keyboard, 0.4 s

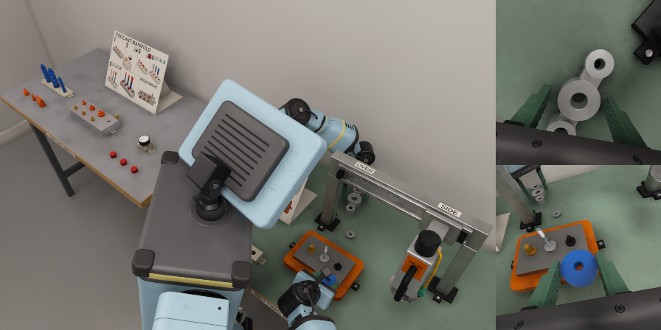R 203 1103 604, 54 59 60, 75 0 -66, 47. L 379 1222 1016, -4 98 -17, -98 0 21, 72. Base. Camera 1248, -2 71 70, 100 3 0

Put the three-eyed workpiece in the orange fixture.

R> x10 L> f7
